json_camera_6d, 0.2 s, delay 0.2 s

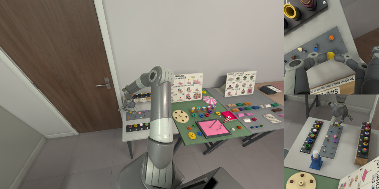R -119 181 976, -1 76 66, -93 -25 28, 18, tips 0 -24 158, 30 118 162, 0 17 160, -30 120 161. Camera 825, 0 -75 -66
{"arm": {"position": [-0.119, 0.181, 0.976], "rotation": [-0.370, 0.607, -0.703, -0.929, -0.248, 0.275], "gripper": 0.018, "thumb": [0.000, -0.024, 0.158], "index": [0.030, 0.118, 0.162], "middle": [0.000, 0.017, 0.160], "ring": [-0.030, 0.120, 0.161]}}

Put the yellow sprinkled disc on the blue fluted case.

{"arm": {"position": [-0.040, 0.204, 0.938], "rotation": [-0.392, 0.606, -0.692, -0.920, -0.257, 0.296], "gripper": 0.014, "thumb": [0.000, -0.022, 0.157], "index": [0.030, 0.116, 0.164], "middle": [0.000, 0.016, 0.159], "ring": [-0.030, 0.116, 0.164]}}
